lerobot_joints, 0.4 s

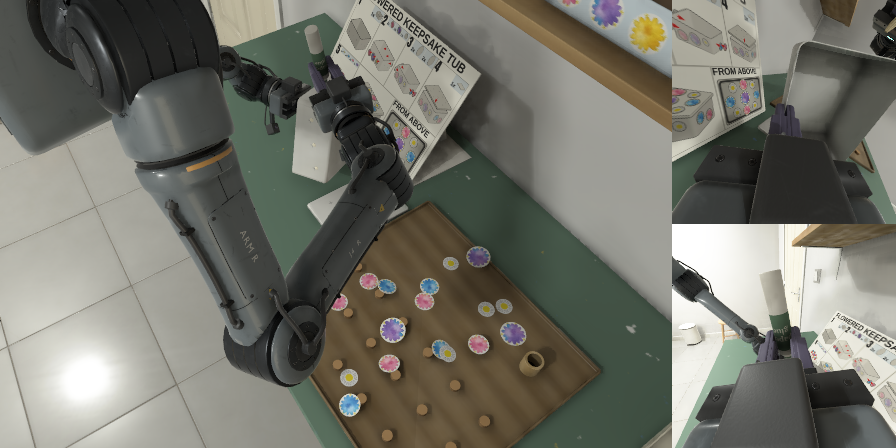R joints -10 30 -13 114 -44 19 12, 391 -52 340, 34 94 5, 92 -34 18, 21. L joints 24 30 -68 66 -7 46 43, 460 25 142, 30 -96 0, -93 -29 25, 2. Torso joints 607. Base. Camera -89 -654 923, 38 45 -81, 76 -66 -1
{"right_j1.pos": -10.2, "right_j2.pos": 30.4, "right_j3.pos": -12.9, "right_j4.pos": 114.1, "right_j5.pos": -44.4, "right_j6.pos": 18.9, "right_j7.pos": 11.8, "right_grip.pos": 23, "left_j1.pos": 23.8, "left_j2.pos": 30.1, "left_j3.pos": -67.7, "left_j4.pos": 65.8, "left_j5.pos": -7.0, "left_j6.pos": 46.2, "left_j7.pos": 42.7, "left_grip.pos": 2, "t1.pos": 607.0, "forward.pos": 0.0, "left.pos": 0.0, "turn_left.pos": 0.0}

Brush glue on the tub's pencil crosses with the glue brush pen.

{"right_j1.pos": -10.1, "right_j2.pos": 30.4, "right_j3.pos": -13.0, "right_j4.pos": 114.0, "right_j5.pos": -44.5, "right_j6.pos": 18.9, "right_j7.pos": 11.9, "right_grip.pos": 0, "left_j1.pos": 26.9, "left_j2.pos": 35.4, "left_j3.pos": -73.7, "left_j4.pos": 74.9, "left_j5.pos": 0.5, "left_j6.pos": 40.6, "left_j7.pos": 23.7, "left_grip.pos": 0, "t1.pos": 606.0, "forward.pos": -0.1, "left.pos": 0.1, "turn_left.pos": 0.0}
